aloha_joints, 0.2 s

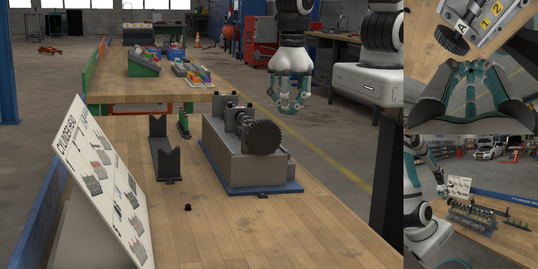R joints -32 12 123 0 45 -133, 425 226 225, 0 0 -100, -96 27 0, 9, tips 0 -12 146, 12 -4 146, 8 11 146, -8 10 146, -12 -4 146. Torso joints 733. Base. Camera 825 1316 466, -16 -95 -26, -99 17 1
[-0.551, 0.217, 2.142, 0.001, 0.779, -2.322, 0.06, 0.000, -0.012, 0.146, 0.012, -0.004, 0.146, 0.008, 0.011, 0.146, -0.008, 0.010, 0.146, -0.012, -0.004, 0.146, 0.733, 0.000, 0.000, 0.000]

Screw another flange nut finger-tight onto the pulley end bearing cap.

[-0.476, 0.186, 2.128, 0.001, 0.823, -2.733, 0.00, 0.000, -0.002, 0.141, -0.001, 0.001, 0.138, 0.001, -0.001, 0.138, 0.000, 0.000, 0.138, 0.001, 0.000, 0.138, 0.733, 0.000, 0.000, 0.000]
